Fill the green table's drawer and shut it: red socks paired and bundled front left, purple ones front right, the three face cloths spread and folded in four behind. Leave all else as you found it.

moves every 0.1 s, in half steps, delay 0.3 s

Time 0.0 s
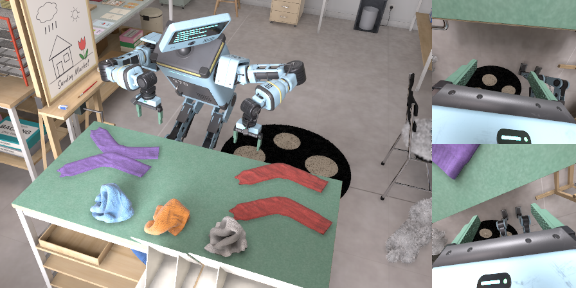C539 R432787650500600499411501546110e375749701 L550805627500600500411500545110e604731679

hold
E490498
E466492
E432484
E402476
E383471
E381471
E396475
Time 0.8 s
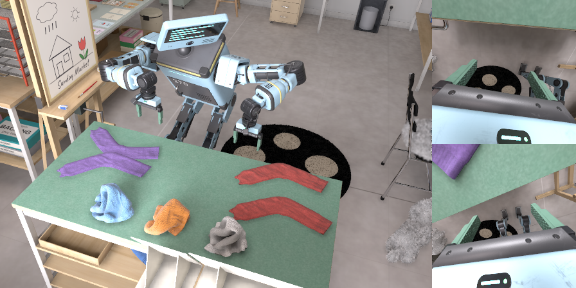C539 R432787650500600499411501546110e375749701 L550805627500600500411500545110e604731679

E426482
hold
hold
hold
hold
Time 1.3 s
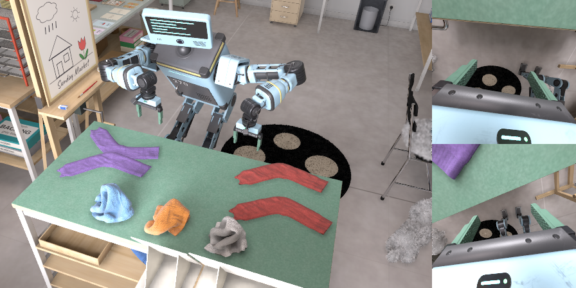C539 R432787650500600499411501546110e375749701 L550805627500600500411500545110e604731679

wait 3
R500496500 L500496500
R500484500e502490502 L500486500e500486502
R500470500e505478503 L500472500e500472502
R500458500498500500500e505468505 L500458500e503466503
R500454500e507464505 L500452500e503466503
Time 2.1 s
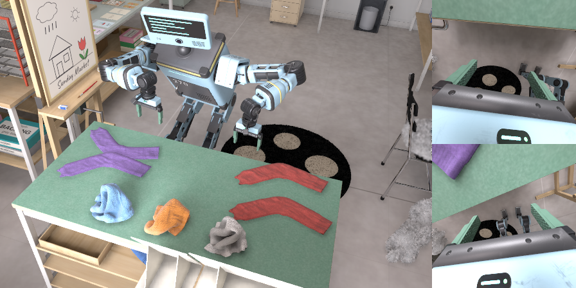C539 R432787650500600499411501546110e375749701 L550805627500600500411500545110e604731679

R500456500e507462505 L500456500498500500500e503468503
R500462500e505464505 L500464500e504470501
R500460500e505460505 L500460500e504468499
R500456500e505458505 L500456500e502466500
R500458500e505458505 L500458500e502470500
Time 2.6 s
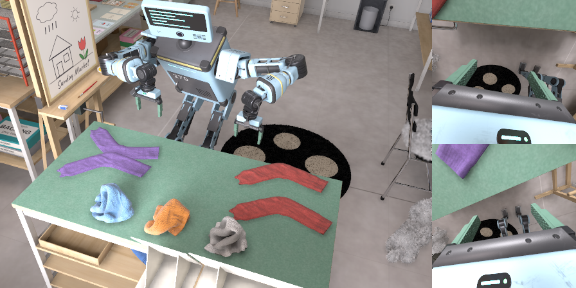C539 R432775650500600499411501546110e377740702 L550793627500600500411500545110e604723680

R500462500e505460505 L500462500e502472500
R500464500e505464503 L500464500e502474500
R500464500e505466503 L500464500e502474500
R500466500e505466503 L500464500e504474499
R500466500e505462505 L500464500e503474497
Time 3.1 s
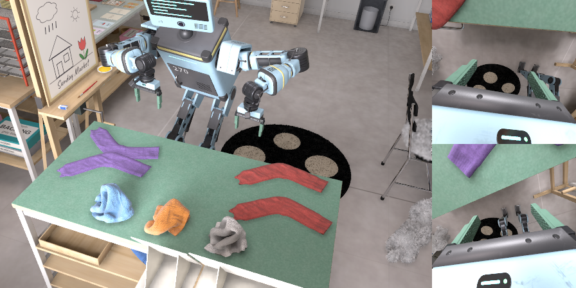C539 R432763650500600499411501546110e378729704 L550782627500600499411500545110e605714680

R500474500e503464505 L500472500502500500500e503478495
R500488500 L500486500e501488496
R500498500502500500500 L500500500
hold
hold
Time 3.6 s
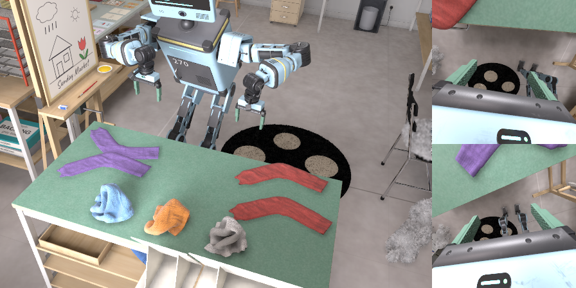C539 R432755650500600499411501546110e379719705 L550773627500600499411501545110e606707679

hold
hold
hold
B500502500
B501504501
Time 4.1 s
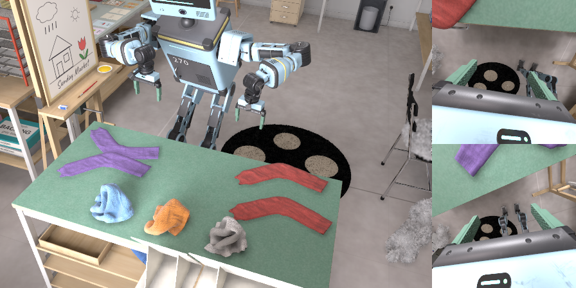C539 R432754650500600500411501546110e379718705 L550772627500600500411500545110e606707679

B502506501
B502508501
R500500498 B502510501
B503513502
B504515502
B504516502
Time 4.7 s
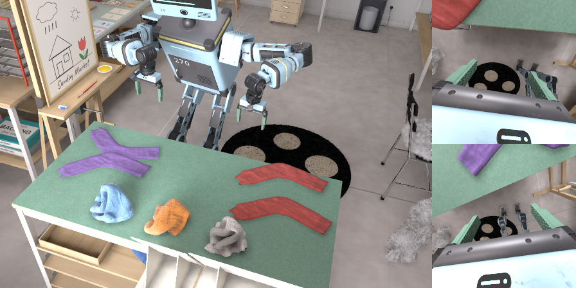C539 R434754649500600499411501546110e382718703 L551772626500600500411500545110e608707677

B504518502
B504520503
B505522503
B506524503
B506525503
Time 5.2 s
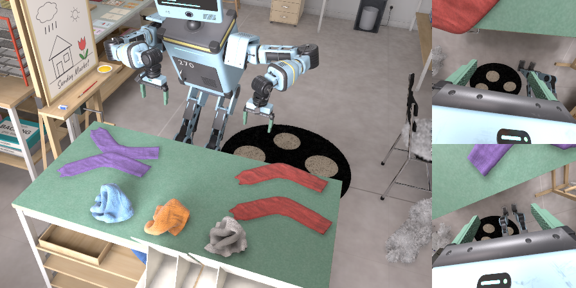C539 R441754642500600499411501545110e389718697 L559772620500600500410500544110e615707673

B506527504
B507529504
B507530504
B507531504
B508532504
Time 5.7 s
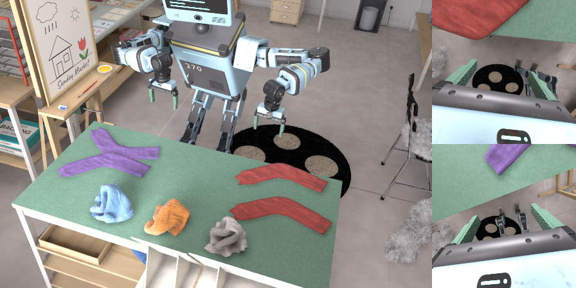C539 R453754633500600499410501544110e400718687 L572772613500600500410500543110e627707665

B508534505
B508535505
L502500500 B508536505
B509537505
B509538505
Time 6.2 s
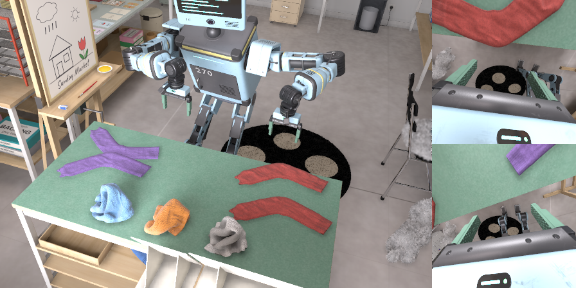C539 R469754621500600499409501543110e415718673 L588772602500600500409500542110e642707656

B509538505
B509538505
B509539505
B509540505
B509540505
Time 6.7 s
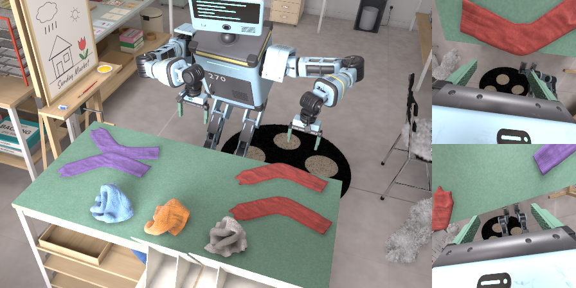C539 R488754606500600500409501541110e433718658 L608772590500600500408500540110e660706645

B509539506
B509540506
B509540505
B509539505
B509539505
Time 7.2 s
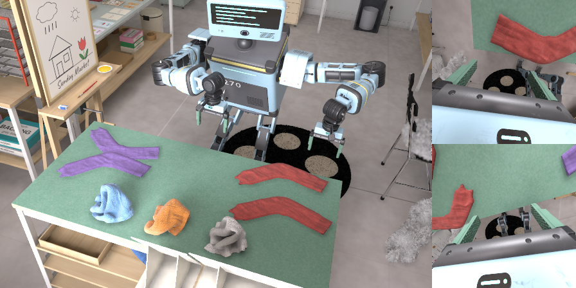C539 R509754592500600500408500539110e452718643 L628772578500600500408500538110e680707634

B509538505
B509538505
B509537505
B509537505
B508536505
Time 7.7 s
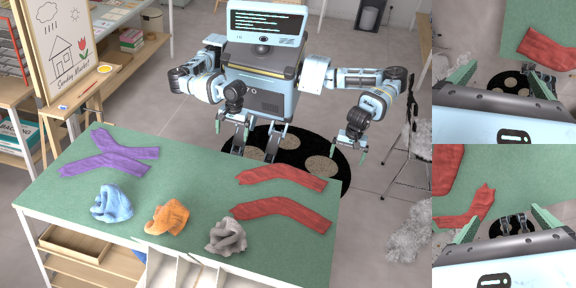C539 R529754578500600500407500537110e472718628 L649772567500600500407500536110e700707624

B508535505
B508533504
B508532504
B507531504
B507529504
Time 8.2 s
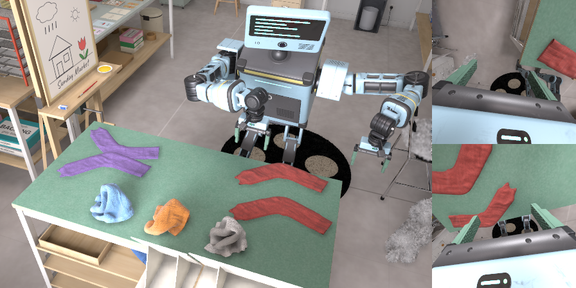C539 R549754565500600500406500535110e491718614 L669772557500600500406500534110e718707615

B506528504
B506526504
B506525503
B506523503
B505521503
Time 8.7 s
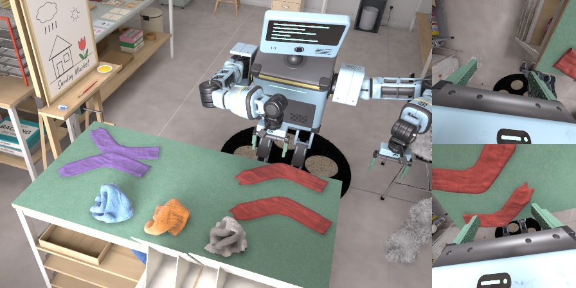C539 R565754555500600500406500534110e506718603 L685772548500600500406500533110e734707607

B504519503
B504518502
B504516502
B503513502
B503511502
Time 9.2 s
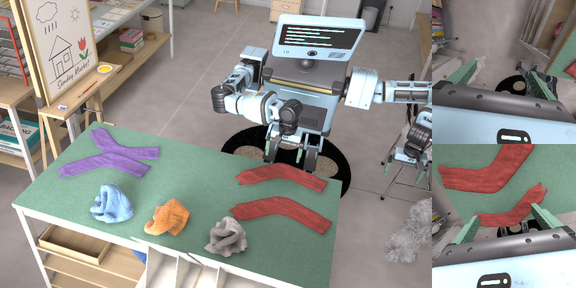C539 R577754548500600500405500533110e518718595 L697772542500600500405500532110e745707602

R498500502 B502509501
B502508501
B501506501
hold
hold
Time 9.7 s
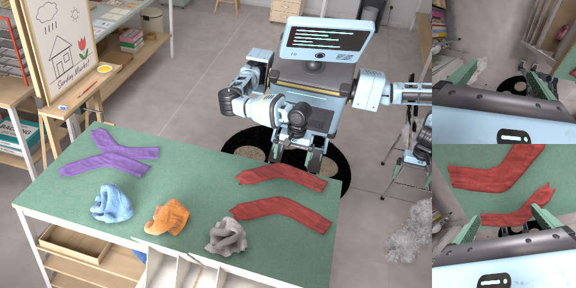C539 R584754544500600500405500532110e524718590 L704772539500600500405500531110e752707599

hold
hold
hold
hold
hold
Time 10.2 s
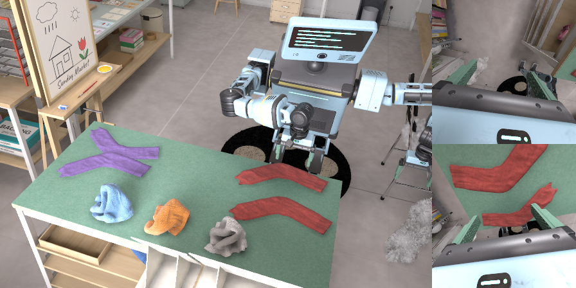C539 R586754543500600500405501532110e526718589 L706772539500600500405500531110e753707598

hold
E493511
E475534
E455561
E444575
E450566
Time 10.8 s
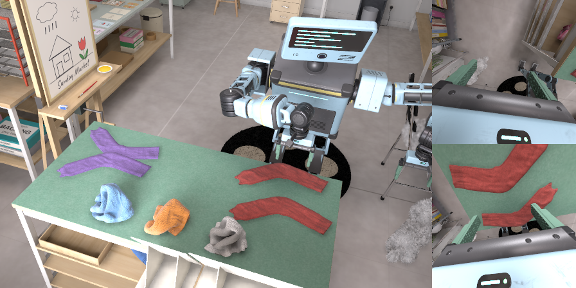C539 R586754543500600500405501532110e526718589 L706772538500600500405500531110e753707598

E469541
hold
hold
hold
hold
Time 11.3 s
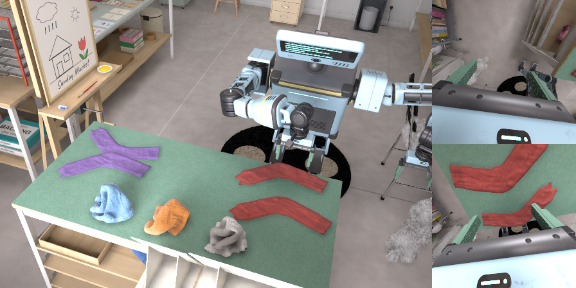C539 R586754543500600500405501532110e526718589 L706772538500600500405500531110e753707598

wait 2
R487504511500496500496e484490508 L479500505500502500496
R473508520500492500489e462488519 L456500513500502500489
R466510524500490500500e460494520 L450502515500502500500e497542473
R468512523500490500500e464502518 L452502514500502500500e492512475
R472512522502490499500 L454502513500504500500e481468475
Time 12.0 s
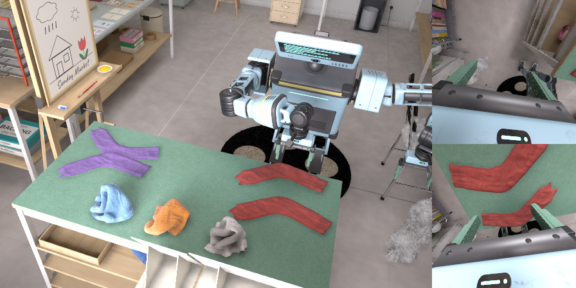C539 R585754544500600500405500531106e524717590 L704772539500600500405500532106e753708597

R470514523502488499493 L449502513500504500493e472434473
R460520530500484500500 L432504517500504500500e458420463
R449528538500482500493 L415508522500506500493
R448534539502480499500 L409512524501508502500
R451534535500478500493 L411514524499508503493
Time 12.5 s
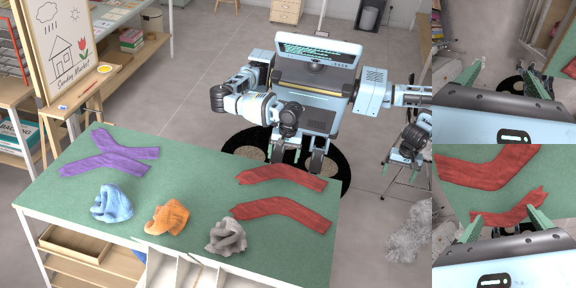C539 R576758550500600500402500521092e514718595 L690773543501600500406501535092e749705590

R456538534500480500500 L417516524499508503500
R460540530500480500493 L421518522501506502493
R461544528502480499500 L422520520500506500500
R464546525502480499493 L424522519500508500493
R470548523500478500500 L430522519501508502500e440508453
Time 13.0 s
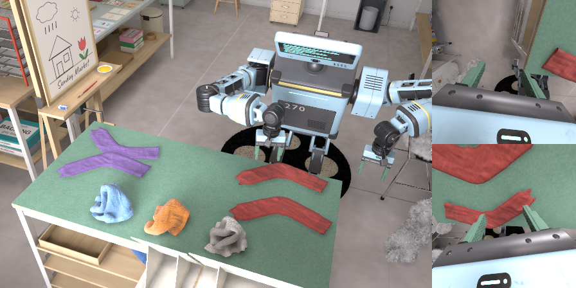C539 R563767560500600499400500502078e500724605 L666776549501600500409501541078e731687575

R473548520501478502492 L432524518499506503492e452532451
R476548516501480502500 L436528517499506503500e452540451
R480552515500480500496 L438530517500506500496e450548451
R483554512500484500500 L440534516500506500500e451552455
R485558511500486500496 L442546517500506500496e449562456
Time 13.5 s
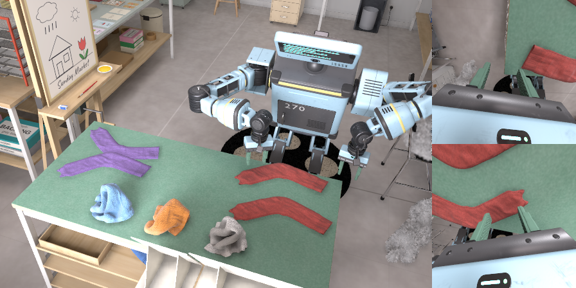C539 R553779566500600500402500481056e492731614 L646783555500600500412500547056e711686561

R488562508500488500500 L448558515499506503500e453580459
R489566506500488500500 L454568513499506503500e458596463
R493556504500490500500e498512507 L465560510e475588475
R497540503500494500500e499518504 L477544506500502500500e487576485
R498520501e499516503 L489524504e496546495
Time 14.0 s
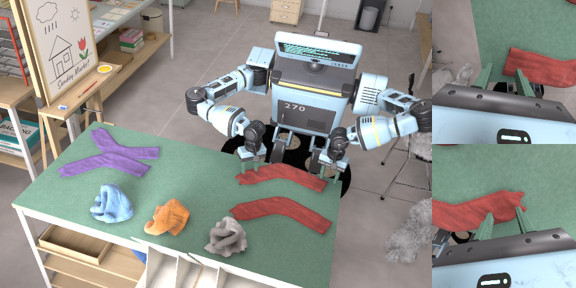C539 R549795570500600500406500466048e489738620 L629795560500600500415500553048e696702548

R500506500500500500497
L499500498498500501497
hold
L502500499
R498506501500500500500
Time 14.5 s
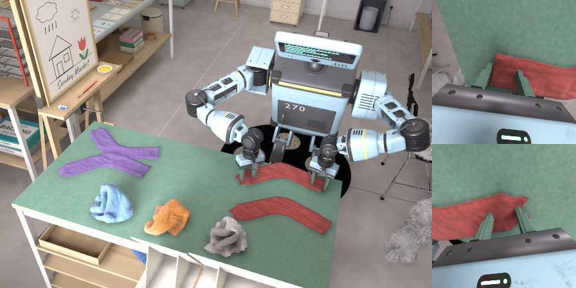C539 R548804570500600500408500461048e489742621 L623805562500600500416500554048e692718544

hold
hold
hold
L500502500
R500504500 L500504500
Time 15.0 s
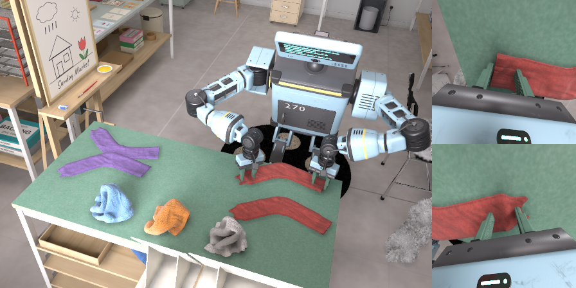C539 R548804570500600500408500461045e489742621 L623805562500600500416500555045e693718544

L500506500
R500506500 L497506499
L499506498
R498506501500500500492 L500506500502500499493
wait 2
R500504500
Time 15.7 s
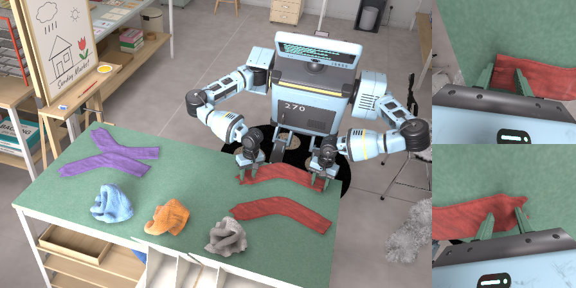C539 R548804570500600500408500461045e489742621 L623805562500600500416500555045e692718544

R500506500503500501494 L501506497499500498493
hold
hold
R500504500
R500504500500502500492 L501506497500500500493
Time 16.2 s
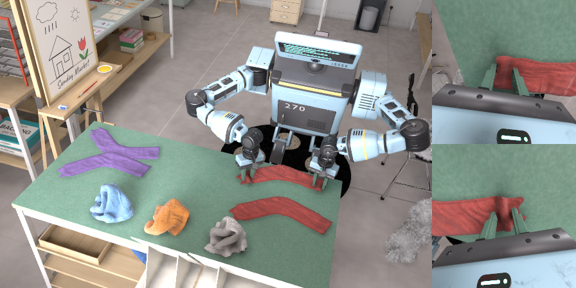C539 R548804570500600500408500461032e489742621 L623805562500600500416499555031e692719544

R500506500
hold
hold
R498506501500500500494 L502506499499500498493
hold
R498504501503500501492 L502506499499500498493
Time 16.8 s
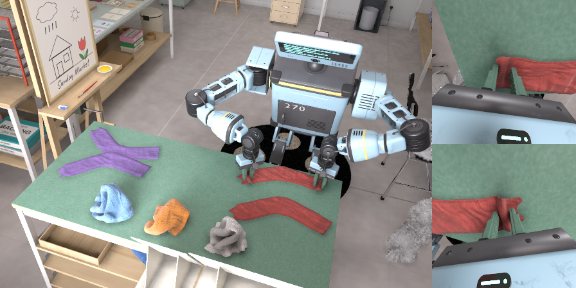C539 R548804570500600500408500461025e489742621 L623805562499600501416499555025e693719544

hold
R500506500500500500496 L504506499499500498495
hold
hold
R498506501
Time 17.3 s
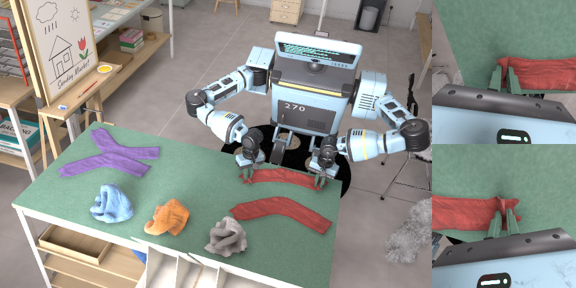C539 R548804570500600500408500461012e489742621 L623805562499600500416499555012e692719544

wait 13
R498504501
hold
R498506501501502502495
hold
hold
hold
hold
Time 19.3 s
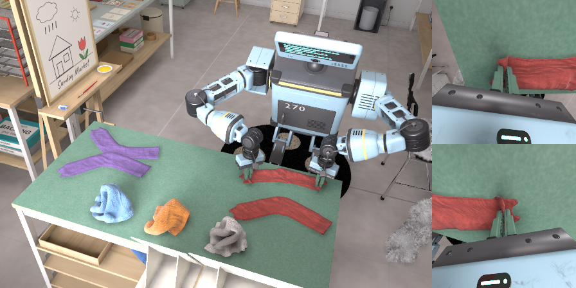C539 R548804570500600499408500461004e489742621 L623805562500600500416500555006e692718544

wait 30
Le506520500
Le511532501
Le511532501
R501502502 L501504497e509532501
R500486500 L499488498e509516501
R501466497 L496466499
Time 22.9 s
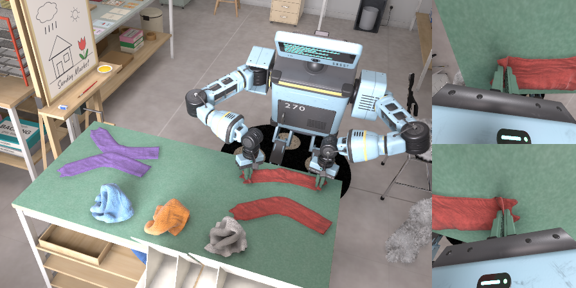C539 R548804570500600499408500461004e489742621 L623805562500600500416500555006e694722544

R504442494502500499500 L491440497500502500495
R506428492 L487422494
R505432490 L488426489500502500500e497462503
R506442485501502502500 L488438483499502498500e501470502
R506456481501504502500 L490454478
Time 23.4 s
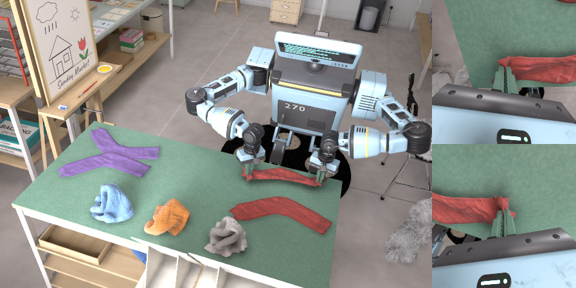C539 R548797570500600500408500462003e489739620 L622798562500600500417500555003e695721545

R507468477 L491468473500502500500
R502482470502502499500 L492480465500504500500
R501482458500504500500 L492480452500504500500
R499484446 L490486440500504500500e496502499
R499488435498504501500 L492488431500504500500e491506499
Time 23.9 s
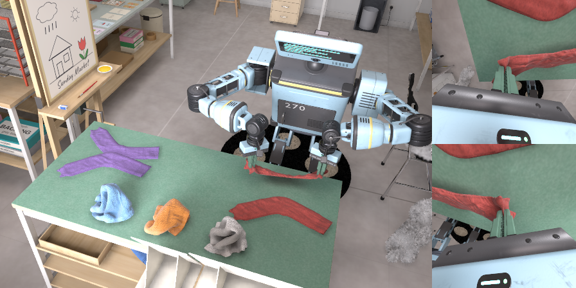C539 R550782565500600501407500463003e491732616 L619783557500600500418500557003e695713545

R497492427 L493490422e491502497
R495492423500502500500 L491492417500502500500
R497496434500504500500 L493496429
R498498450 L501498445e497572492
R498500475 L504500469e504582492
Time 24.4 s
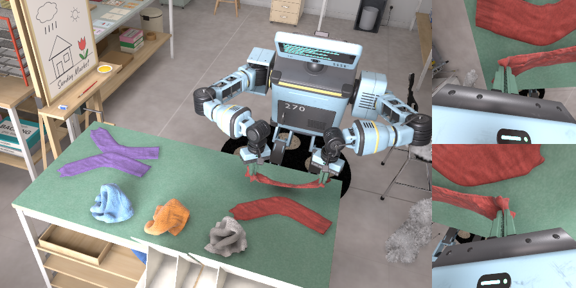C539 R549778548500600501406500466003e498730607 L616778537500600500420500559003e693712545

hold
R498502501
hold
hold
hold
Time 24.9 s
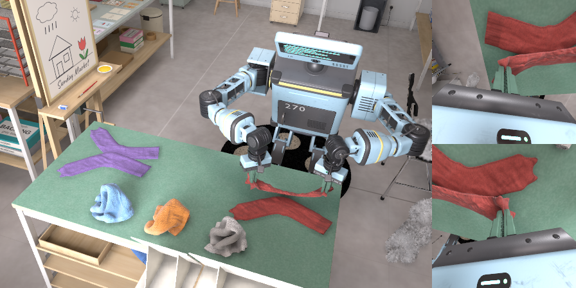C539 R549778539500600501405500468003e504729602 L616778527500600501420500560003e692723544

hold
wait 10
R499508490497500499500 L497508492495500504500
R496518480495502497500 L494516481492500507500e507494502
R494528470491504499500 L490526472487500511500e507488502
R492534463489504497500 L489532466481502513500e511494503
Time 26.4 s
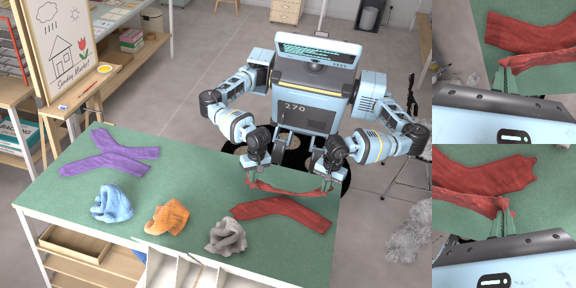C539 R549778539500600501405500468003e504729602 L616778527500600500420500560003e692723544

R492538463488504496500 L490540463480502515500e516500503
R492538463486504496500 L490540463480500515500e511496503
R495540466489502497500 L491540467480500515500e511500503
R494542470491502499500 L492542469482500515500e509512501
R494542470493502498500 L494544468483500512500e509520501
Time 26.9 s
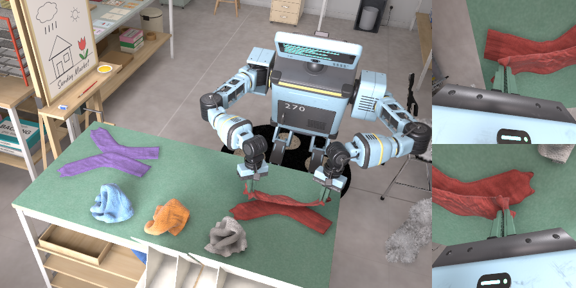C539 R547786531502600493404500471003e505733601 L613786519490599487420500561003e694722544

R493542473493502498500 L494544470483500512500e504516501
R495534479 L494536477487500511500e500508500
R496526487496502499500 L497526484490500508500e500504500
R498514494 L499514492
hold
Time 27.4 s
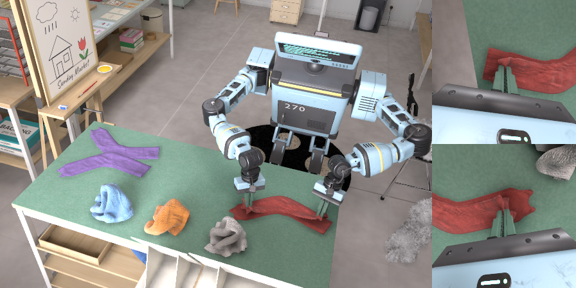C539 R545796523504599486404500472003e508739600 L611797512479594472420500560003e696724545

hold
R493500498500500500510 L505500496500500500510
R485502499500500500533 L512502492500500500533
R480504498 L518502490
R478502499500500500529 L522500490500500500532
